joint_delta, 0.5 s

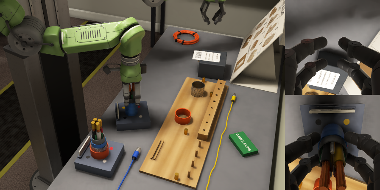R joints -37 -35 56 76 40 -119 -53, 324 -16 900, 0 0 -100, -65 76 0, 33, tips 19 -24 147, 18 25 147, -18 24 147, -18 -24 147. L joints 54 38 -28 102 119 149 -79, 355 574 975, 0 0 -100, 82 58 0, 15, tips 18 16 147, 18 -15 147, -18 -15 147, -18 15 147. Torso joints 848. Base. Camera 871 -772 1626, -44 66 -61, 83 55 0

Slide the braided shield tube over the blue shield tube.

R498460602533598343601519t500490500i500509500m500510500r500490500 L500502500498498502498501t500501499i500500500m500500500r500500500 B500500500
